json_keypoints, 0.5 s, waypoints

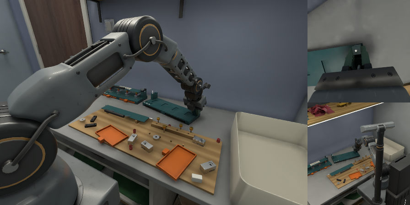R 692 -192 43, 48 -13 -87, -26 -96 0, 16. Base. Camera 11 -287 377, 81 42 -41, 46 -89 1
{"arm": {"points": [634.3, -176.4, 147.5, 696.6, -174.9, 43.3, 687.1, -209.5, 43.3]}, "base": [0.0, 0.0, 0.000]}

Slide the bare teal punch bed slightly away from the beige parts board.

{"arm": {"points": [648.9, -180.5, 147.2, 710.3, -180.9, 43.3, 704.5, -206.4, 43.3]}}
